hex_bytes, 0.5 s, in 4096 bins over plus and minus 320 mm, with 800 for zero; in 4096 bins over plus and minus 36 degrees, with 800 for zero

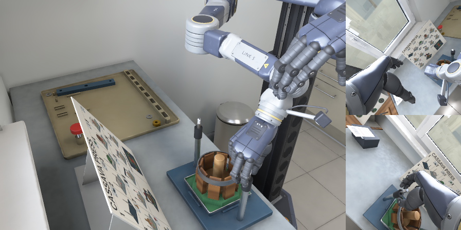R 175 541 501, -3 100 -1, -73 -3 -68, 32, tips 14 24 124, 24 71 126, 6 70 125, -10 42 60, -22 41 55. L 224 254 439, 0 100 0, 99 0 14, 96, tips 15 12 123, 21 -106 124, 4 -106 125, -13 -107 122, -28 -104 102. Base. Camera 725, 0 59 81, 100 1 0

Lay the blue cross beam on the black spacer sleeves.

7FD8017D7800800800A4F8037F48038008108038008068008017F58258077F5816800800800800800800000800800800800800800800800800800800800800800800800800800
